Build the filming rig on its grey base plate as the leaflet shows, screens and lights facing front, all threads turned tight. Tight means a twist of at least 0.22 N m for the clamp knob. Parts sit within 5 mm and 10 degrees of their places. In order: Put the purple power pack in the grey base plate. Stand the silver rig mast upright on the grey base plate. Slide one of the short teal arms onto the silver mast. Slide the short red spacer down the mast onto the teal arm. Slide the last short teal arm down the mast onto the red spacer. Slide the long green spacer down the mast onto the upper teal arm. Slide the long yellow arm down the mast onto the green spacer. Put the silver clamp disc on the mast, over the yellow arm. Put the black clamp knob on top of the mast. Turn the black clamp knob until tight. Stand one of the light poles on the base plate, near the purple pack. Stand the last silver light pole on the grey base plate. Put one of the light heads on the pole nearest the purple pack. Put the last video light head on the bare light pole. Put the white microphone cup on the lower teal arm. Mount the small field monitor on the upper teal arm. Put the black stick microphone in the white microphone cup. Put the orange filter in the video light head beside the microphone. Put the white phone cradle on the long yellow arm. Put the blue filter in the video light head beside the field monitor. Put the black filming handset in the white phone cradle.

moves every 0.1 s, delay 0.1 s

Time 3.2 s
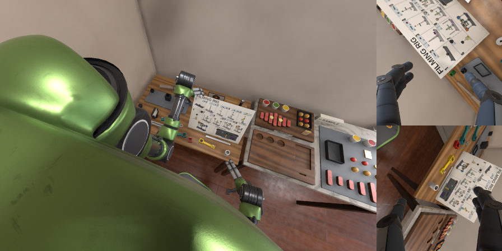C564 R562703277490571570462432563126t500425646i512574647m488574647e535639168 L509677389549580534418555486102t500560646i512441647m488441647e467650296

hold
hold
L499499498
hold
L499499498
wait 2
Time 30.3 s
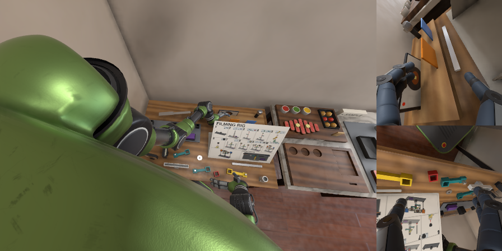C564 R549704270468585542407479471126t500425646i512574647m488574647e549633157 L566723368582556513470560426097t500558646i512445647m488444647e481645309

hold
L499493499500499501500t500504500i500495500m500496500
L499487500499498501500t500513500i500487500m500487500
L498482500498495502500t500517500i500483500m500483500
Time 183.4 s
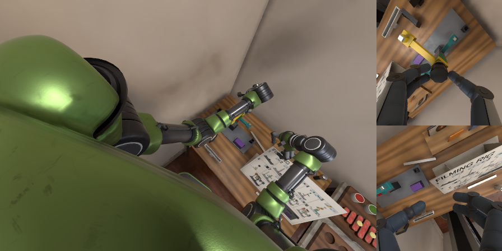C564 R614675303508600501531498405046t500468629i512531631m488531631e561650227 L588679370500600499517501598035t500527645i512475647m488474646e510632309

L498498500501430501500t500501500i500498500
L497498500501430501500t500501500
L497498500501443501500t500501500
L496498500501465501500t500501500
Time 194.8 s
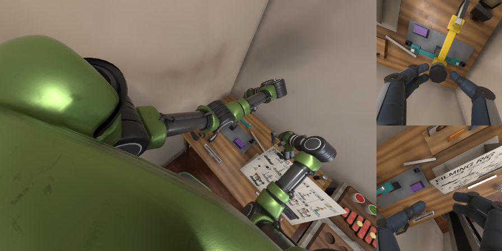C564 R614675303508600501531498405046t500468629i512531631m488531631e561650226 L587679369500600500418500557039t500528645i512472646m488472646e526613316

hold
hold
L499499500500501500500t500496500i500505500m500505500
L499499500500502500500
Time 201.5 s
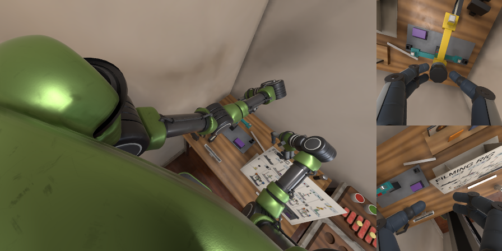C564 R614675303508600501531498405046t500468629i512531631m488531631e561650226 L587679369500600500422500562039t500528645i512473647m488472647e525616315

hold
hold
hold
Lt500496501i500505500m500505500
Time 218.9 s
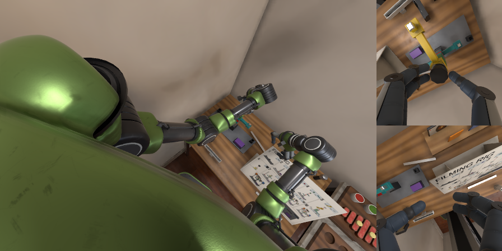C564 R614675303508600501531498405046t500468629i512531631m488531631e561650227 L587680370501600499486501599036t500527644i512473646m488475646e513630309

L498498500501430501500m500498500
L497498500501443501500t500501501i500499501
L497497500501465501500
Lt500501500
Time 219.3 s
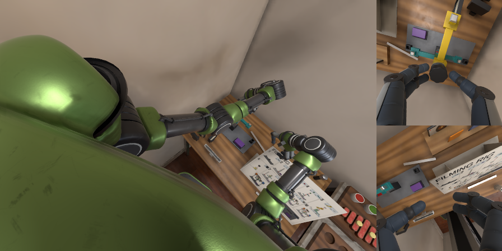C564 R614675303508600501531498405046t500468629i512531631m488531631e561650227 L587680370501600500426501567038t500528645i512473646m488473646e525616315

hold
L497499499499499500500
hold
hold
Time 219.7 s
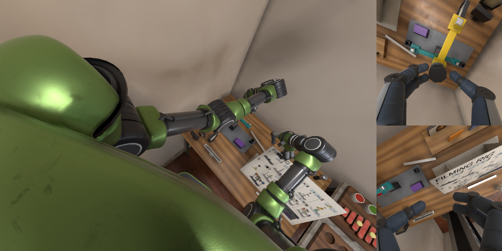C564 R614675303508600501531498405046t500468629i512531631m488531631e561650227 L587680370500600500417500556040t500529645i512472647m488473646e527612317

L499499499500501500500t500496500i500505499m500503500
L499499499500502500500i500506499m500504500
L499499499500503499500t500495500
L498499499500507499500t500496500i500504500m500504500
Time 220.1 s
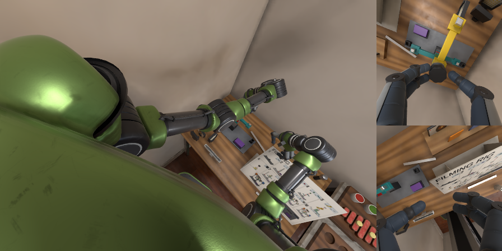C564 R614675303508600501531498405046t500468629i512531631m488531631e561650226 L587680370500600500418500557033t500526645i512476646m488475646e527612317

L499499500500525499500t500497499i500502500m500502500
L499499500500546500500t500489496i500508498m500508498
L499500500501561500500t500480492i500516495m500515495
L499499500501567500500t500479491i500518493m500517494
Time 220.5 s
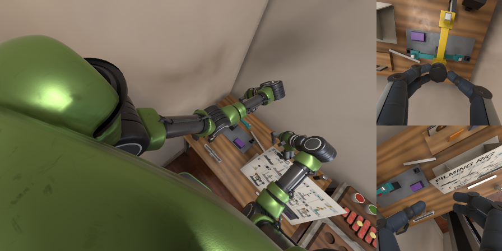C564 R614675303508600501531498405046t500468629i512531631m488531631e561650226 L587680370500600499442501582028t500522644i512478646m488478646e523618314

L499499499501569500500t500480492i500517494
L499499500501569500500t500481493m500516495
L499499500501569499500t500482494i500516495
L499498500501565499500m500515496
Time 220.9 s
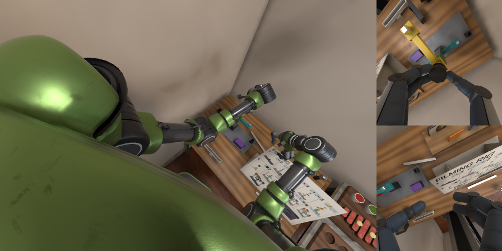C564 R614675303508600501531498405046t500468629i512531631m488531631e561650227 L588680369500600499510501599026t500521644i512479646m488478646e512631309

L499498500502546499500t500483494i500515495
L499498500502524499500m500514496
Lt500484495i500514496m500513496
Lt500485495i500513496m500512496
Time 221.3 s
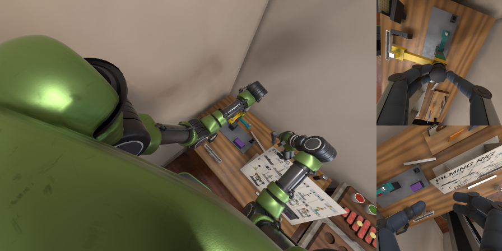C564 R614675303508600501531498405046t500468629i512531631m488531631e561650226 L588680369500600500565500576026t500522644i512479646m488478646e505635308

Lt500486495i500512496m500511496
Lt500487496i500511497m500510497
Lt500493498i500506498m500505498
L499499500500499500500t500499500i500501500m500501500
L498499500500486500500t500501500i500499500m500499500
L498499499499464500500t500503500i500497500m500497500
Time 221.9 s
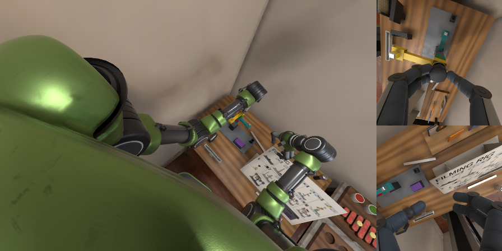C564 R614675303508600501531498405046t500468629i512531631m488531631e561650226 L588680370500600500564500577028t500523645i512478646m488477646e505635308

L498495499500457500500t500504500i500496500m500496500
L499487500500469500500
L491484494501483500500i500497500
L476487483500489500500t500502500i500498500
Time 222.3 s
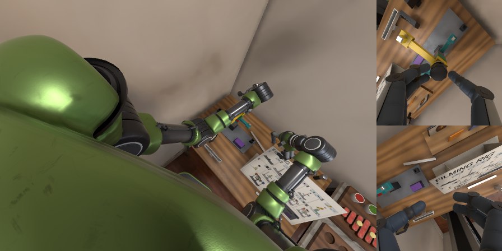C564 R614675303508600501531498405046t500468629i512531631m488531631e561650227 L588677370500600500529500596036t500527645i512474647m488474646e508633308

L463492473500488500500m500499500
L455494468500487500500i500499500
L456496469500488500500t500501500m500499500
L461500472500489501500
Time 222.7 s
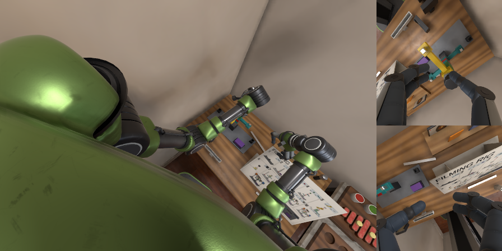C564 R614675303508600501531498405046t500468629i512531631m488531631e561650227 L576674361501600500515500599038t500528645i512473647m488473646e502639303

L466503476500490501500
L469504477499491501500
L475512482499492500500
L484527489
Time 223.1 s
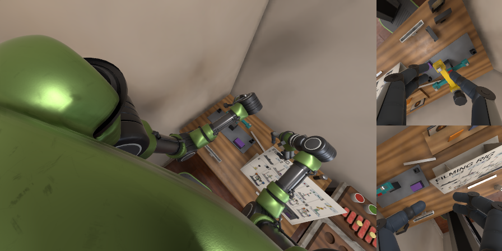C564 R615675304508600501531498405046t500468629i512531631m488531631e561650227 L564675353500600500503500600039t500529645i512473647m488472646e492645296

L492538495
L497539498
L501528497
L505515492
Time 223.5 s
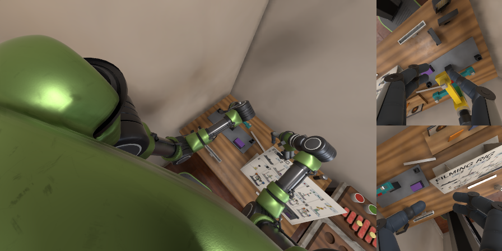C564 R615675304508600501531498405046t500468629i512531631m488531631e561650227 L562687351500600500500500600039t500529645i512473647m488472646e487647293

L508505488
L508501487
L504499493
L497499502
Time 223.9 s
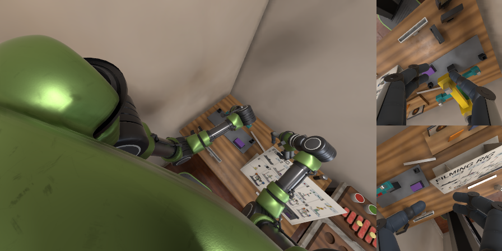C564 R615675303508600501531498405046t500468629i512531631m488531631e561650227 L564690348500600500500500600039t500529645i512473647m488472646e487647292

L494490507
L494474506
L496461503
L498457501
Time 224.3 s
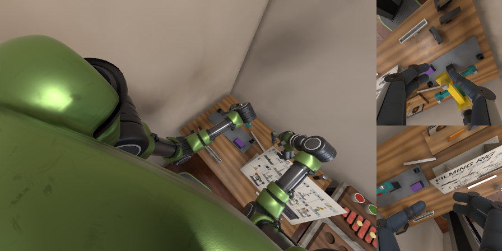C564 R615675303508600501531498405046t500468629i512531631m488531631e561650227 L563685350501600500500500600040t500529645i512473647m488472646e487647293

L506466506500498500500
L520479517500493501500
L533491527500488501500
L540496533500486500500
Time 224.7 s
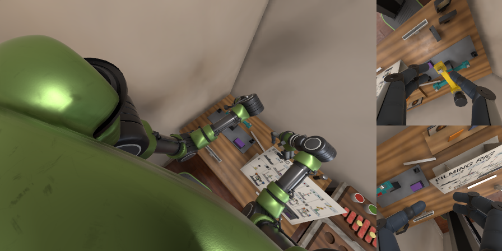C564 R615674304508600501531498405046t500468629i512531631m488531631e562650227 L567675353500600500495500600040t500529645i512473647m488472646e493645296

L539499533500486500500
L534500529501488500500
L529500525501489500500
L526500523501490499500
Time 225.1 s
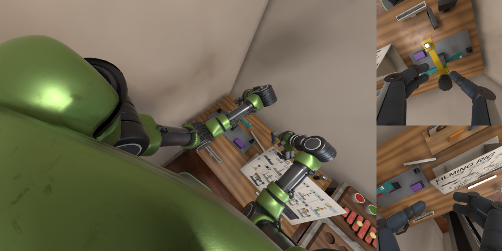C564 R614675303508600501531498405046t500468629i512531631m488531631e561650227 L579675363499600499481500598040t500529645i512473647m488472646e507635305

L520505518500492499500
L512513511
L504517504500486499500
L500512500500465499500
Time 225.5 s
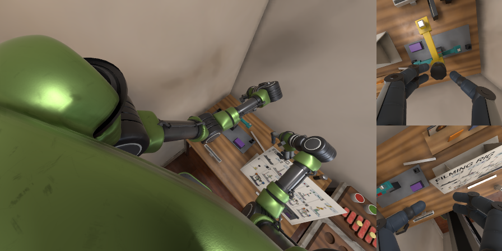C564 R614675303508600501531498405046t500468629i512531631m488531631e561650227 L587677370500600499471500596040t500529645i512473647m488472646e517626310

L498504499501458500500
L498499499501469500500
hold
hold
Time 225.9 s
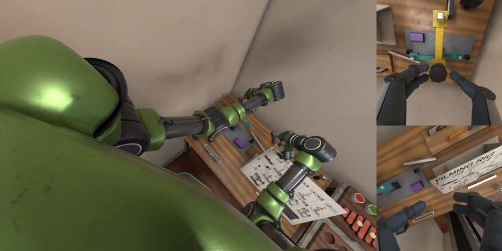C564 R614675303508600501531498405046t500468629i512531631m488531631e561650226 L587680370500600500436500577040t500529645i512473647m488472646e522619313

hold
hold
L498499500500501500500t500496500i500505500m500504500
L499499500500502500500
